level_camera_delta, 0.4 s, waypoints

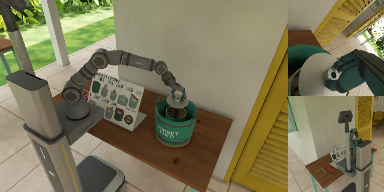R 196 695 934, 0 100 0, 96 0 -27, 23, tips 14 21 104, 18 57 106, 4 56 105. Base. Camera 1700, 0 59 81, 100 -1 0

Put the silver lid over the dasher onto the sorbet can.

R500511500500500500485t502520494i499485495m500497499 B500500500
